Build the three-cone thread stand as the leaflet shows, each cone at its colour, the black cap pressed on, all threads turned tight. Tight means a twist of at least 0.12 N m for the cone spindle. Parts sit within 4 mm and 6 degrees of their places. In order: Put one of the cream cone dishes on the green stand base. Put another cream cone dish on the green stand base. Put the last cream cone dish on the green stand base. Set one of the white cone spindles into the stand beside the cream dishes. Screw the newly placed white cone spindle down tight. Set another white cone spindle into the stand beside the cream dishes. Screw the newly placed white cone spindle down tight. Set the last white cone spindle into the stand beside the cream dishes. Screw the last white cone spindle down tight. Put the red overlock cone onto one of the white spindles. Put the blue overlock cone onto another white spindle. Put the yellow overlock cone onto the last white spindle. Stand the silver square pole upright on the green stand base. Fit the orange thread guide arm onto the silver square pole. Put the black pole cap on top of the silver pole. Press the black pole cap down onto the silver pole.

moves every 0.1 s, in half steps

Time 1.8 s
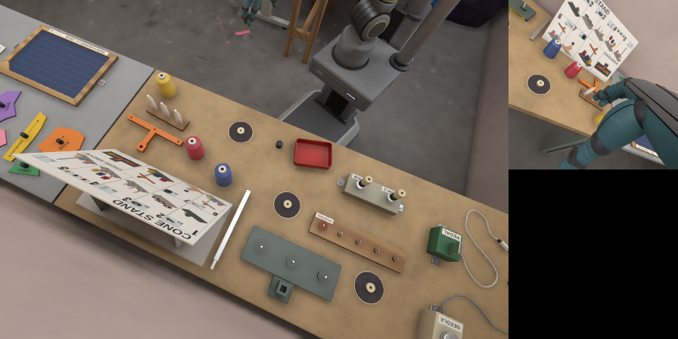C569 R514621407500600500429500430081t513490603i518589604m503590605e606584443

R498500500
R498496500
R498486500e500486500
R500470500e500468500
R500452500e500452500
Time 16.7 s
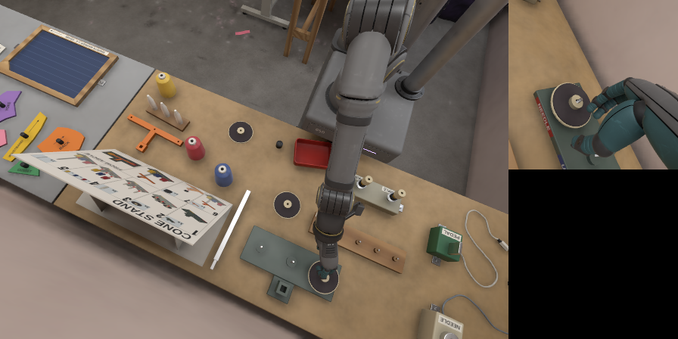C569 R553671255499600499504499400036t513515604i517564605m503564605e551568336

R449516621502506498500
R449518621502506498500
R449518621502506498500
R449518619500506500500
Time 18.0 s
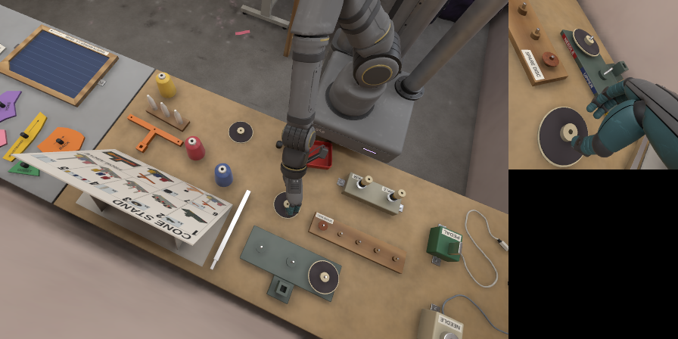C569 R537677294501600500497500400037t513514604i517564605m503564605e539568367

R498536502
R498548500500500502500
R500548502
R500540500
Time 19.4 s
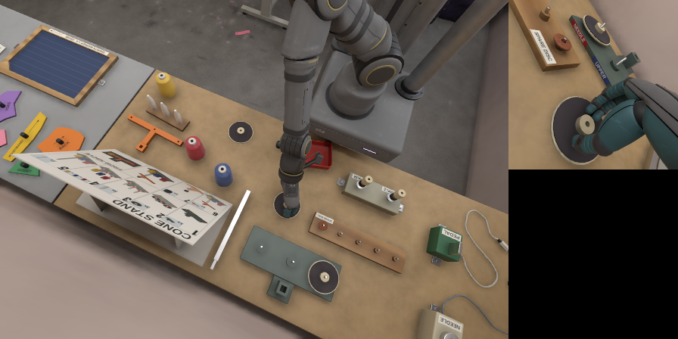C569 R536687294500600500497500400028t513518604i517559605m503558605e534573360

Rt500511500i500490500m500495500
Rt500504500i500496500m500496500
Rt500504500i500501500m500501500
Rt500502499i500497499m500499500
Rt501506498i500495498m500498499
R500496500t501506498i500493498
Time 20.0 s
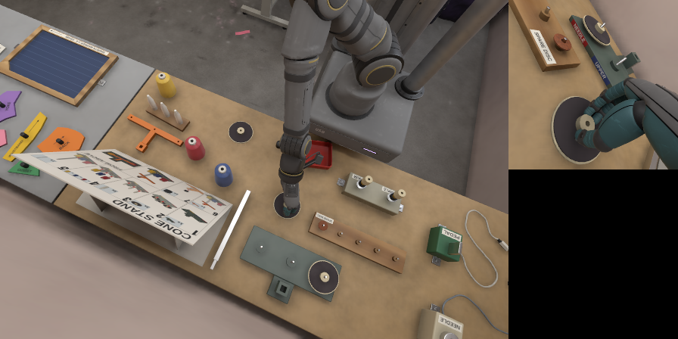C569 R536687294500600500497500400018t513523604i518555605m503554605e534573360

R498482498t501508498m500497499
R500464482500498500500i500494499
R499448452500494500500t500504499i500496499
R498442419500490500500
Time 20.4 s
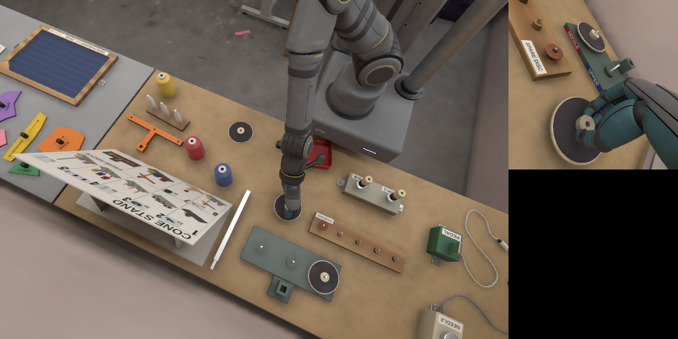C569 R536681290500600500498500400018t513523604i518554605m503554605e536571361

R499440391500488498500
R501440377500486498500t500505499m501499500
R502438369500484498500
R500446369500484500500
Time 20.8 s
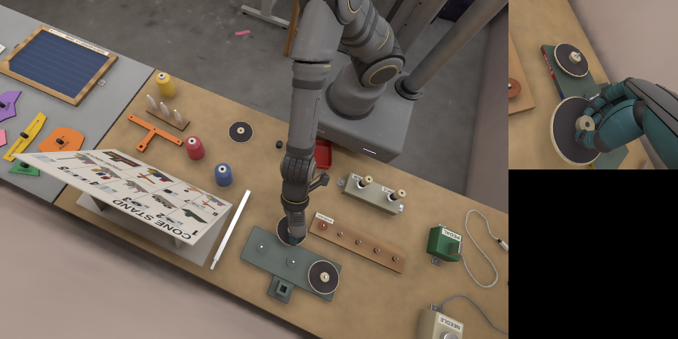C569 R536672271500600501507501400018t512523604i518553605m504554605e537571354

R500458369500484500500
R499484391500488500500
R500516426498492500500t501506499i500497500
R500532462m500498499
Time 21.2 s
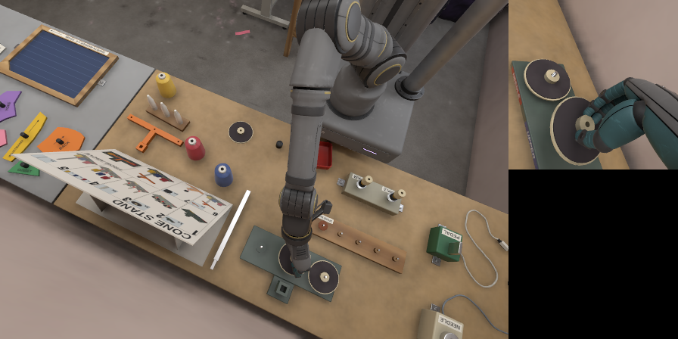C569 R536669255501600501513501401018t512523604i518554605m504554605e536576343

hold
R500514496t501505499
hold
hold
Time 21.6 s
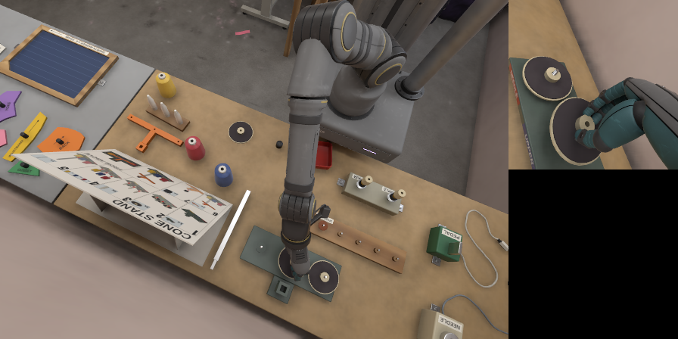C569 R536672253501600500514500401018t513523604i518554606m504554605e535579341

hold
R498502500500500496500
R498504500499500494500
R498508500499500494500
R498512500
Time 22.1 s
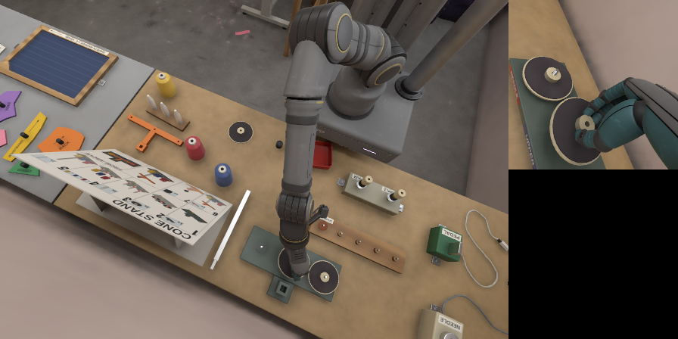C569 R536673253502600500514499401018t513523604i518554606m504554605e534580342

R498516502
R500520502
R500524502
R500528500
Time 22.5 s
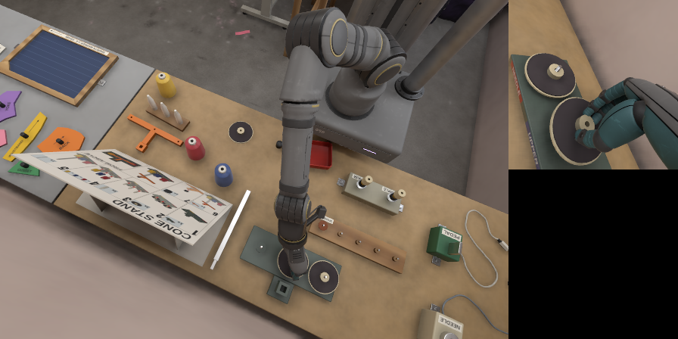C569 R536676253504600499513499401018t513523604i518554606m504554605e533582341

R500528500
R500524500
hold
hold
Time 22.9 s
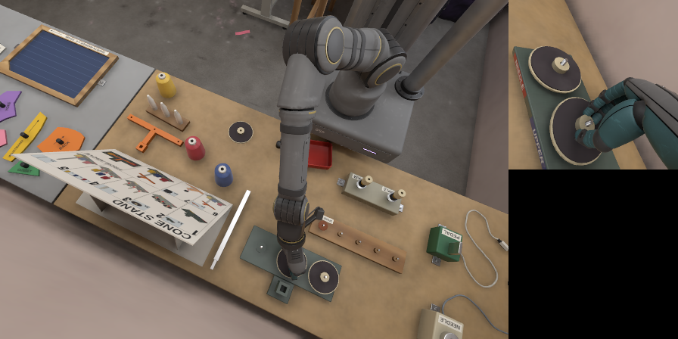C569 R536680253503600499514499401018t513523604i518554606m504554605e532585340

R500502500
hold
hold
hold
Rt501503500i499498500m500499500
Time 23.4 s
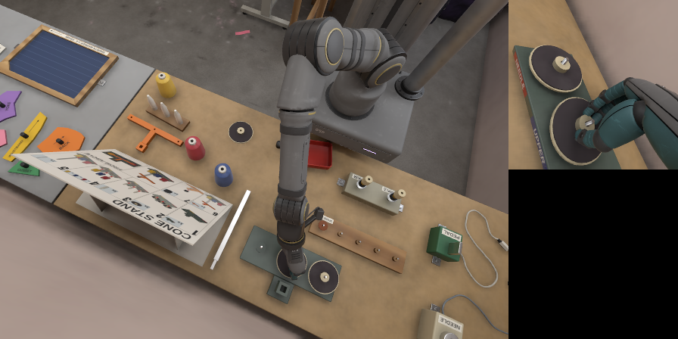C569 R536681253503600499514499401018t513523604i518554606m504554605e532585340

R500498500500498498500t501500500i500499500m500499500
Rt500499500i500501500m500501500
R498494500t500498500i500502500m500502500
R498472500500500500500t500498500i500503500m500503500
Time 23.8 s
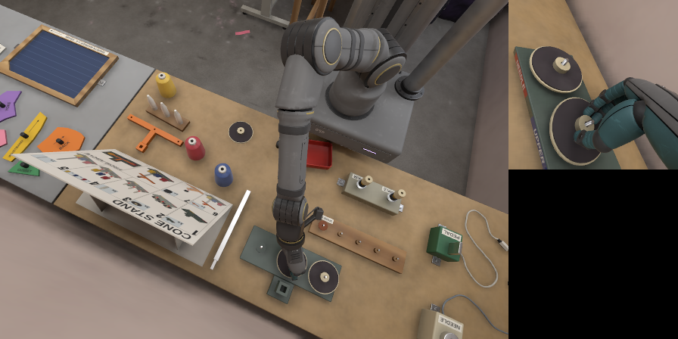C569 R536680253504600500514499401021t513521605i518556606m504555605e531585340

R495448506500504500500t500497500i500503500m500504500
R479434528500512502500t500492500i500509500m500509500
R458434556500522502500t500494500i500508499
R437450584500532502500
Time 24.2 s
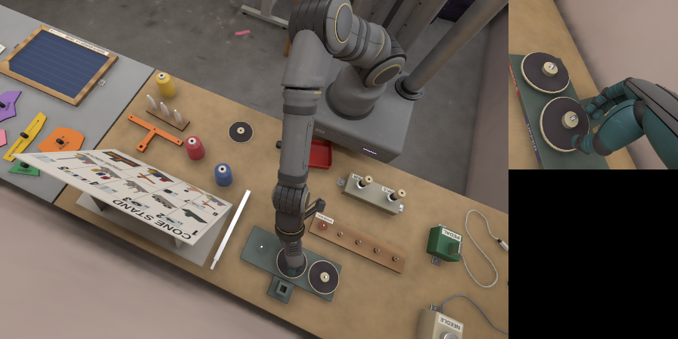C569 R532670258503600499507499400035t513515605i518563606m504563605e534578345

R425466603502538500500
R421480616502542500500
R423486623502544500500
R426488627502544502500
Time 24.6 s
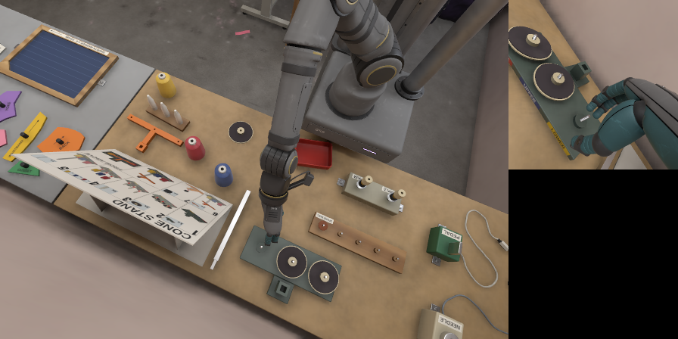C569 R520667276503600498484499401037t513514605i518565605m504564605e537570358

R432490632502542502500
R438490634502542502500
R443490635502542502500
R451490638502540500500
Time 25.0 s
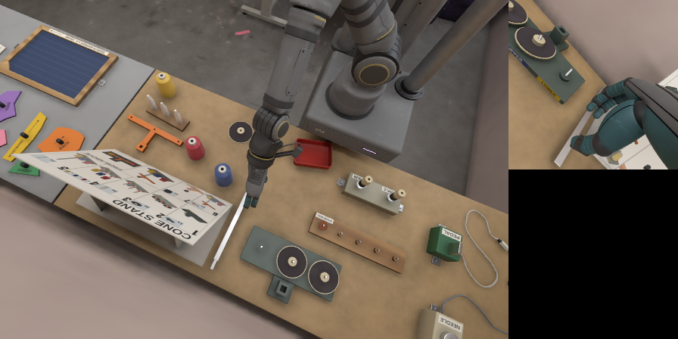C569 R509665298501600498461499408038t513514605i518565605m504564605e543564371

R457490638502540500500
R463490641502538500500
R469490644502538500500
R475492644502538500500
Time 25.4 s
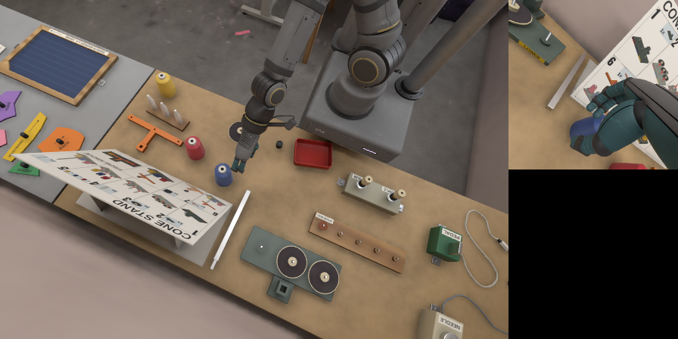C569 R504663321501600499442499419038t513514605i518565605m504564605e552561384

R479492645504536500500
R483496645504536500500
R485504643502534500500
R489532627502530500500
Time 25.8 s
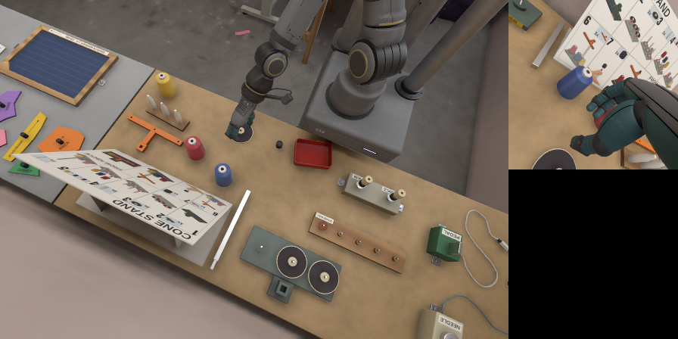C569 R501663342500600500429500430038t513514605i518565605m504564605e562561394

R491560606502526500500
R493574570502518500500
R496572538
R498550516
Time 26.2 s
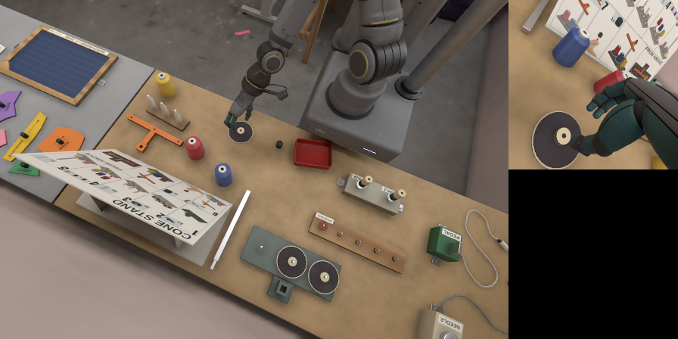C569 R500674356500600500421500439038t513514605i518565605m504564605e560565400

R500528504
hold
hold
hold
hold
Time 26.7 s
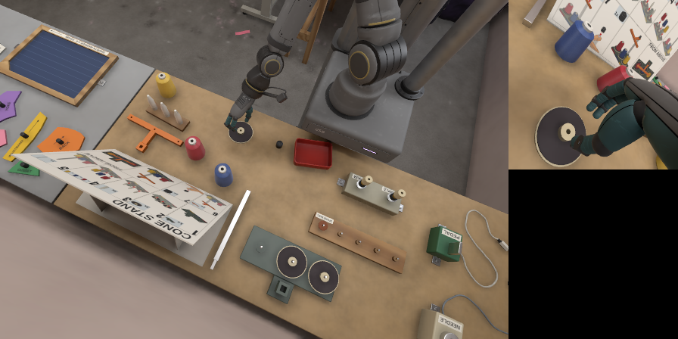C569 R500676356500600500421500439038t513514605i518565605m504564605e557566400

hold
hold
hold
R498500496
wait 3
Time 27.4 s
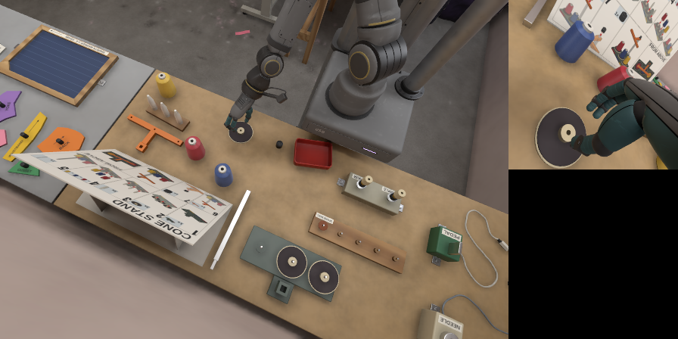C569 R500676356500600500421500439038t513514605i518565605m504564605e557566400

hold
R502516500
R504534500
R504548500
R504550500
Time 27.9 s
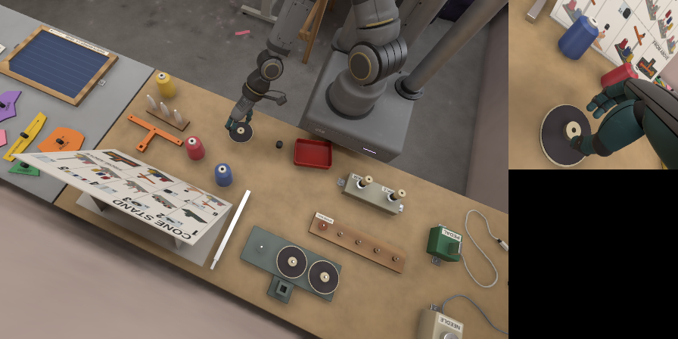C569 R500679356500600500421500439038t513514605i518565605m504564605e553568401

R502544500
R502534500
R500520500
hold
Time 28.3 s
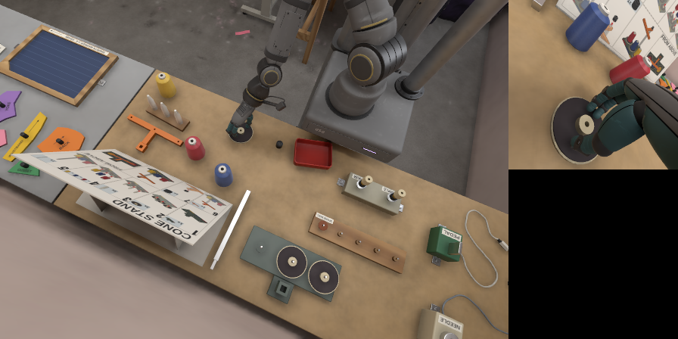C569 R501687356500600500421500439038t513514605i518565605m504564605e548572402

hold
Rt499500500
hold
R500502498m499501500
Rt499499500
hold
Rt500506500i500495500m500495500
Rt500511500i500490500m500489500
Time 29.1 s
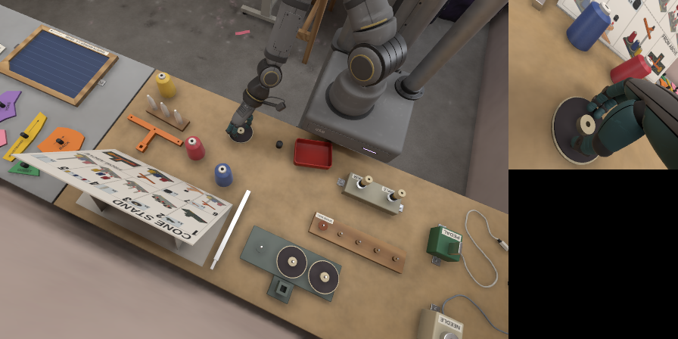C569 R501687356500600500421500439037t513514605i518564605m503564605e548572401

Rt500512500i500489500m500488500
Rt500502500i500499500m501500500
Rt500504498i499498499m501501499
Rt500505498i499498499m500501499
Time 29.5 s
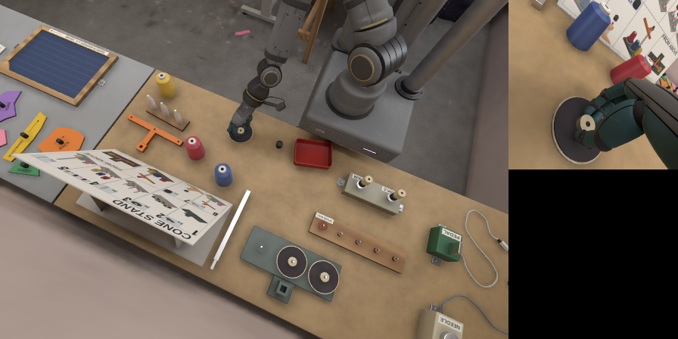C569 R501687356500600500421500439022t513523604i518557605m504558605e548572401

R498496496t500508498i499494499m500496499
R499482492500498500500
R498464478500494500500t501506499
R497446455500486500500i500496499
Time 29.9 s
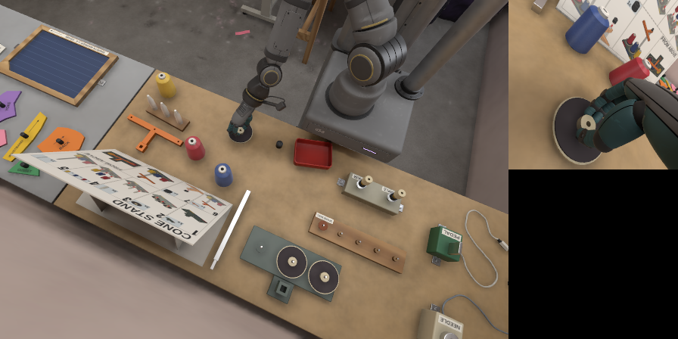C569 R501685355500600500421500438018t513525604i517556605m503556605e549571400

R497430433500480500500
R503420414500474500500
R511418401500470500500i500496499
R520422391500468500500
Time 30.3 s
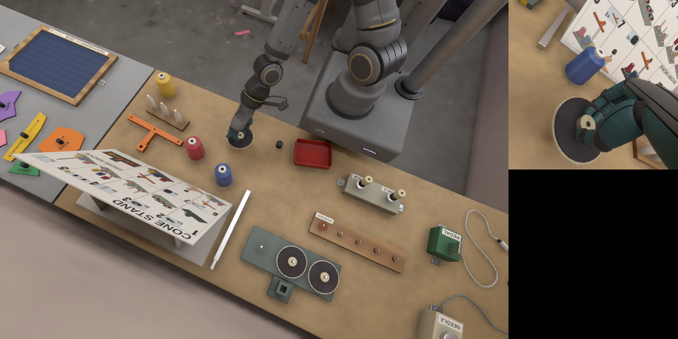C569 R501673343500600500430500429018t513525604i517555605m503556605e554564395

R528430384500468500500
R535442379498470500500
R538456373498470500500
R540472369498472500500
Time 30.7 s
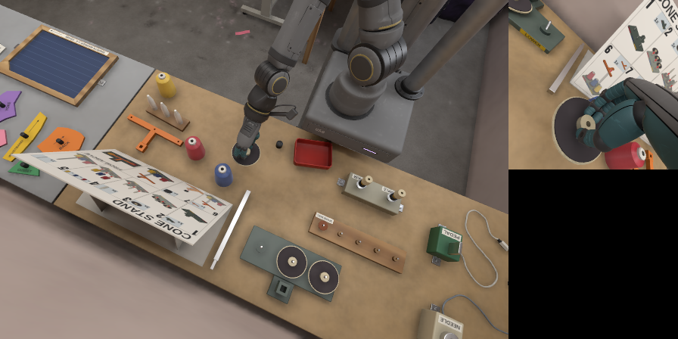C569 R506663324500600500443500418018t513525604i518555605m504556605e556560387

R538486367500474500500
R536498365500476500500
R532510365500478500500
R526518364498480500500
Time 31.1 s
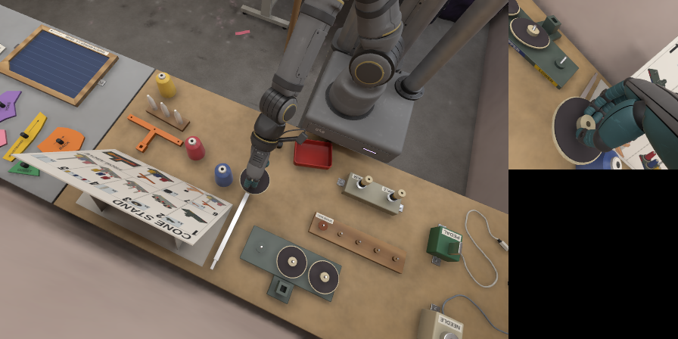C569 R511661303500600501455500411018t513525604i518555605m504556605e551559373

R522526364498482500500
R521532363500484500500
R516536365500486500500
R514538369500486500500
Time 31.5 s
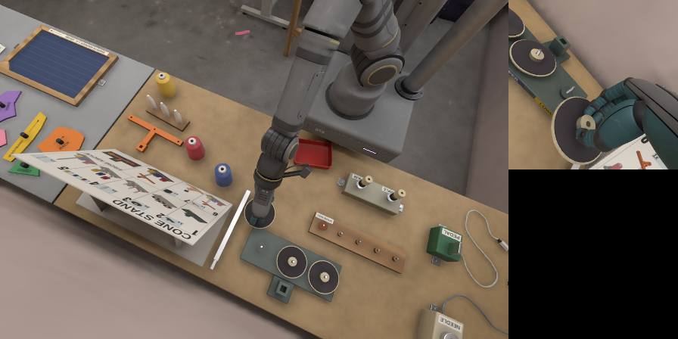C569 R514666281501600500464500407018t513525604i518555605m504556605e546564356

R508536384500488502500
R506530406500490502500
R505522436
R504512464
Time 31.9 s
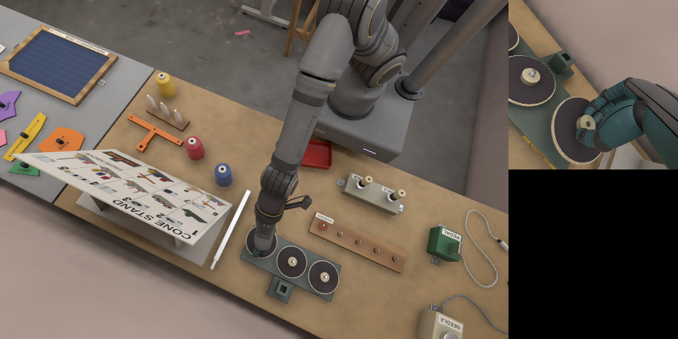C569 R515671265500600501469501405018t513525604i518555605m504556605e543570342

R502504484498498500500
hold
hold
hold
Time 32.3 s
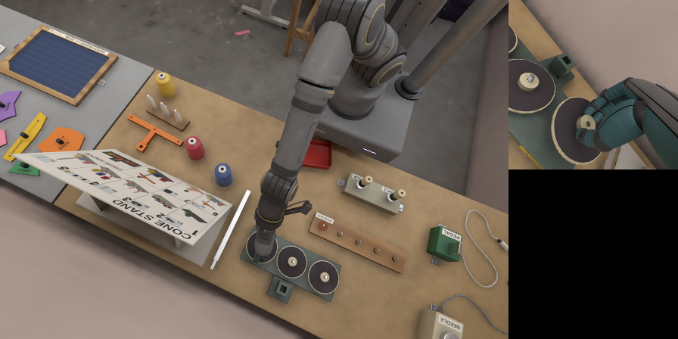C569 R516672263500600500470500405018t513525604i518555605m504556605e543571341

R500504500
R500510500
R500514500
R500514500
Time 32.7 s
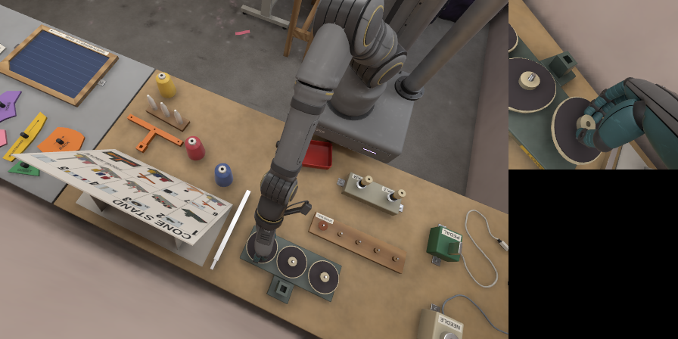C569 R516673263500600500470500405018t513525604i518555605m504556605e542572341

R500516500
R500520500
R500524500
R500528500
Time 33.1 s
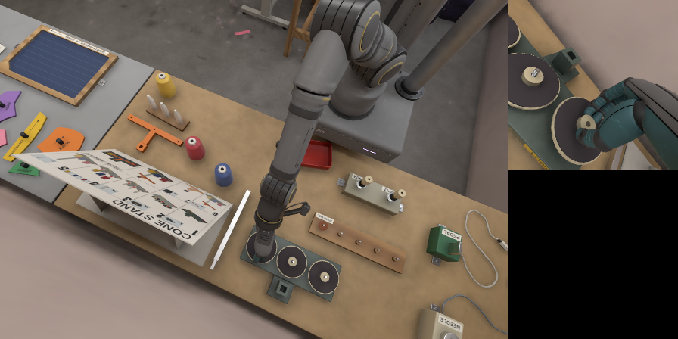C569 R516676263500600500470500405018t513525604i518555605m504556605e541574339

R500526500
R498524500
R498514500
hold
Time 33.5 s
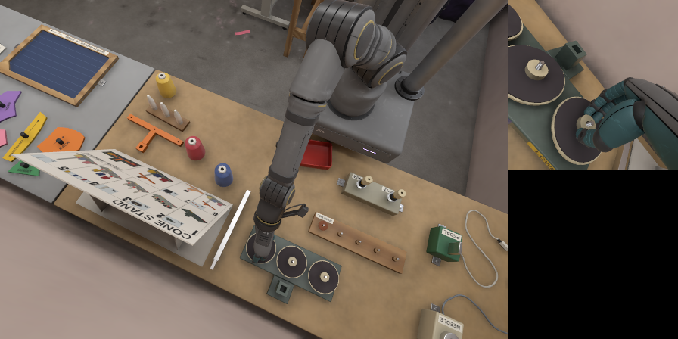C569 R516680262500600500470500405018t513525604i518555605m504556605e540576338

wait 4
R500500502
hold
hold
hold
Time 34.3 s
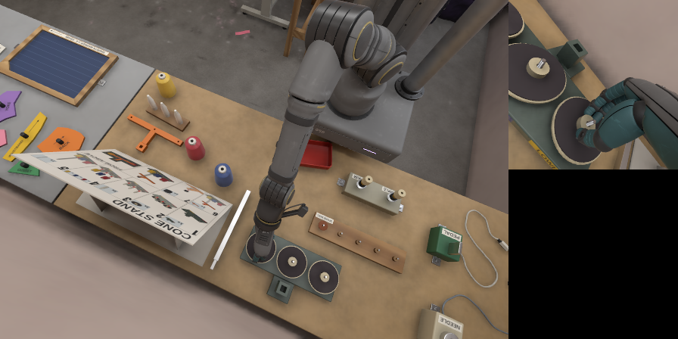C569 R516681263500600500470500405018t513525604i518555605m504556605e540576338

Rt500505499i500497499m500499500
R500498500t500502500i500499500
Rt500499500i500501500m500501500
R500494500t500499500i500501500m500501500
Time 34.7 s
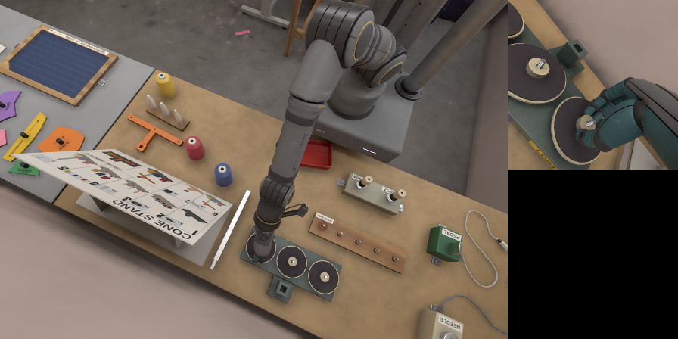C569 R516681263500600500470500405020t513524604i518556605m503556605e540576338

R500474500t500498500i500502500m500502500
R498446502t500497500i500503500m500503500
R493414509500502500500t500494500i500506500m500506500
R486392523500504500500t500493500
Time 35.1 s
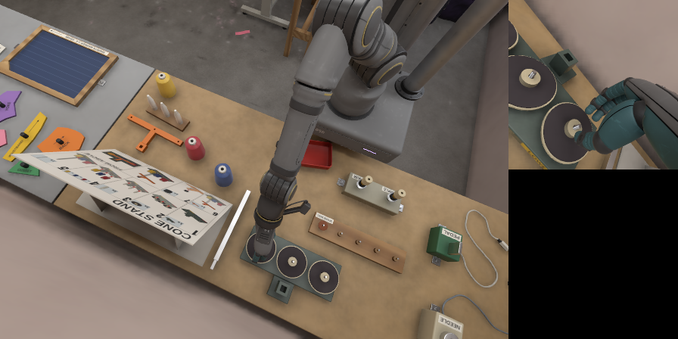C569 R515674263500600500470500405026t513521604i518559605m503559605e542572341

R469394547500510500500m500504500
R452410573500516500500
R435444598500520498500i500501500
R426472611500522498500
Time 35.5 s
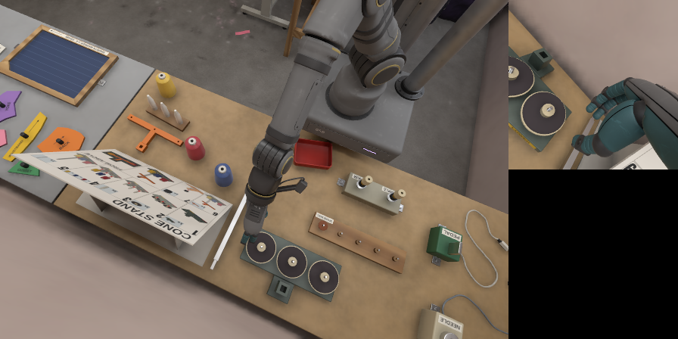C569 R507658275500600499461499408035t513516604i518563605m503563605e546564353

R421492618500524500500
R421500620500524500500
R421504620500524500500
R421504620500524500500
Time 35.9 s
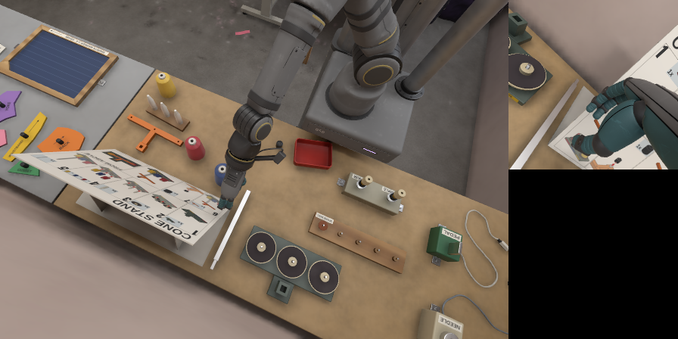C569 R495658295500600499449499414035t513516604i518563605m503563605e545563365

R421506620502524500500
R419504622502526500500
R419506622502526500500
R419506620500526500500
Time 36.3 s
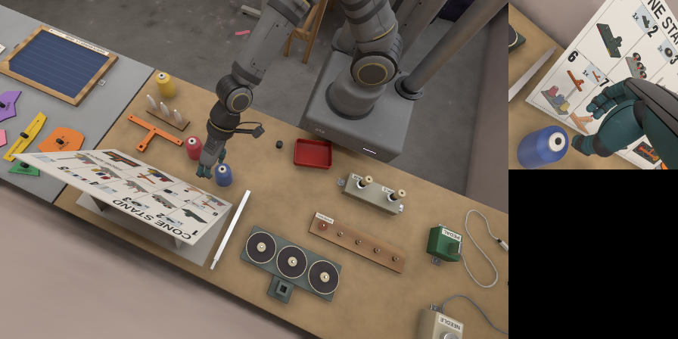C569 R482659314500600500438500422035t513516604i518563605m503563605e544564375

R421506620500524500500
R421504620500524500500
R421504620502524500500
R421504620502526500500
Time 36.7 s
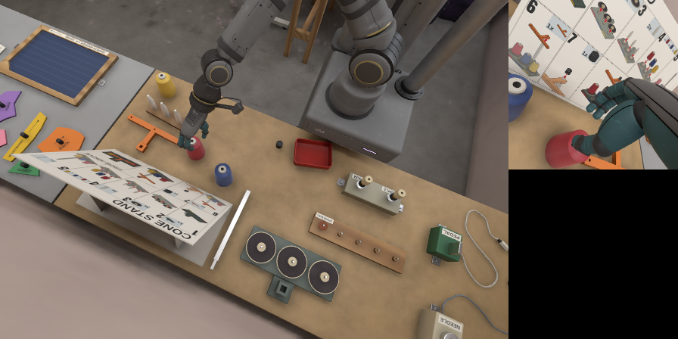C569 R469660334500600500428500431035t513516604i518563605m503563605e542567384

R421506620502526500500
R421506620500526500500
R421506618500524500500
R426508611500522500500
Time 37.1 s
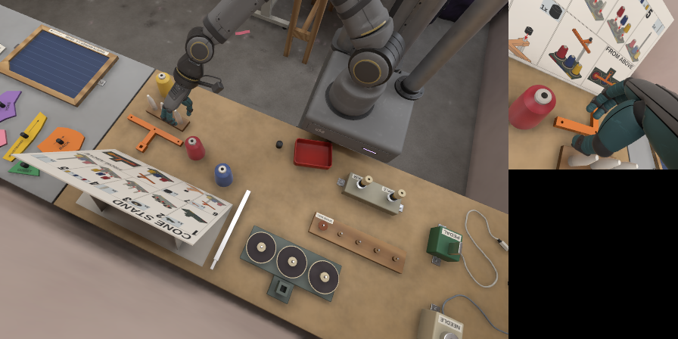C569 R456661353500600499419500442035t513516604i518563605m503563605e540572390

R442518588502518500500
R461528560502512500500
R479526532
hold
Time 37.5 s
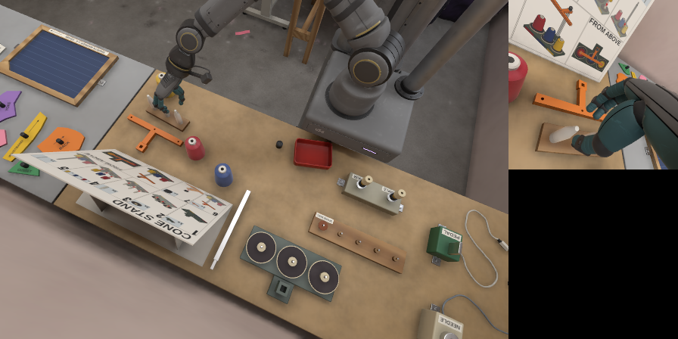C569 R450664363501600500415500447035t513516604i518563605m503563605e537577393

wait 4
R500500498
hold
R500500496
hold
hold
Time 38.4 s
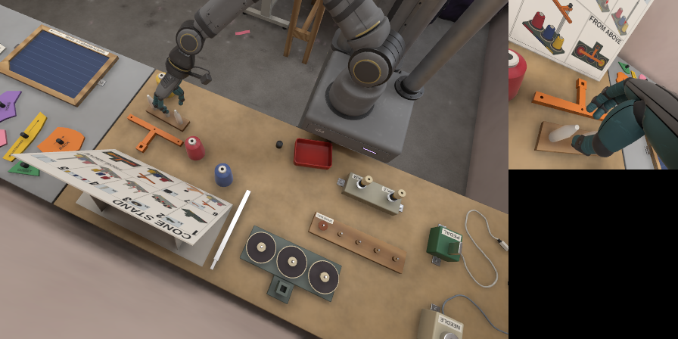C569 R450665363500600500415500447035t513516604i518563605m503563605e536578393

hold
R500520498
R502540498500500502500
R502558498
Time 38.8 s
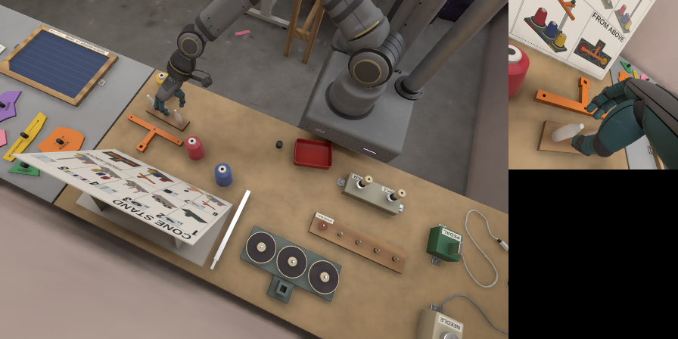C569 R450669363500600500415500447035t513516604i518563605m503563605e535579393

R502562498
R502554498
R500540498
R500524498
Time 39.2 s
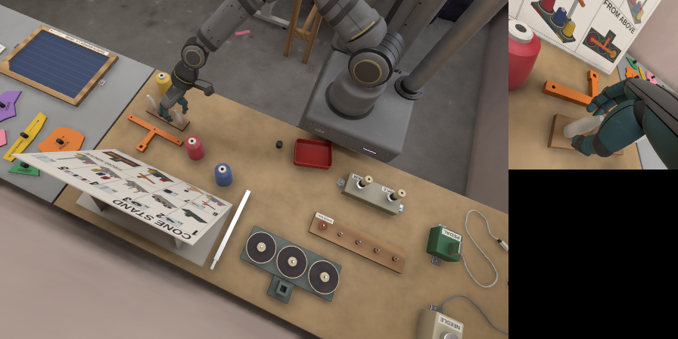C569 R450677363500600500415500447035t513516604i518563605m503563605e533584395

hold
hold
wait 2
Rt500505500i500495500m500495500
Rt500510500i500489500m500489500
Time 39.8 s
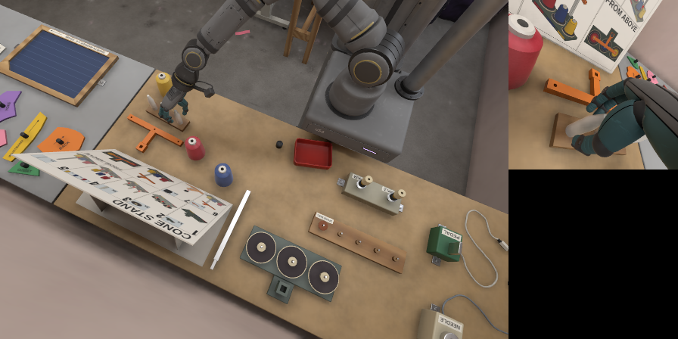C569 R450678363499600500415500447034t513516604i518563605m503563605e532585395

Rt500508500i500491500m500491500
Rt501510498i500494499m500498499
Rt500499500i500499500m500499500
Rt500501500i500498500m500497500
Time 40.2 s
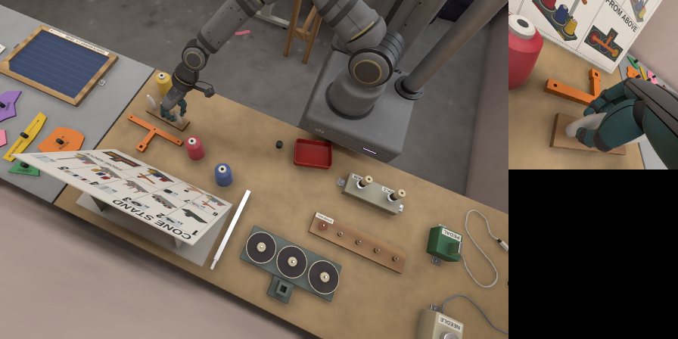C569 R450678363500600500415500447016t513526603i518554605m503555605e532585395

Rt500503499i500497499m500498500
Rt502521492i499486495m500493497
Rt504535482i499477489m501489494
Rt505534482i499476489m501488495
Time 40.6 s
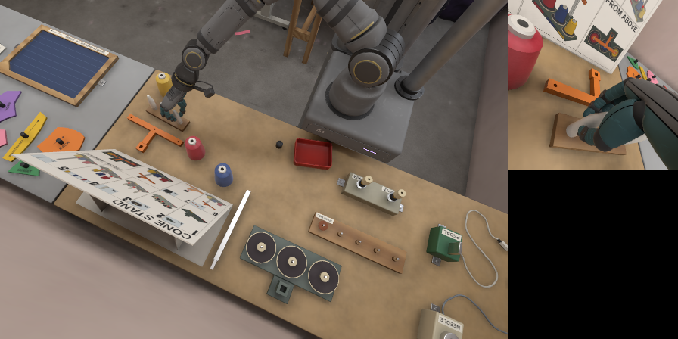C569 R450678363500600500415500447011t513529603i518552604m503552604e532585395

R500496498t505531483
R500488498t504529484i499478489m500489495
R500482498t503525487i500481491m500490495
R500476500t502520491i499484494m500493497
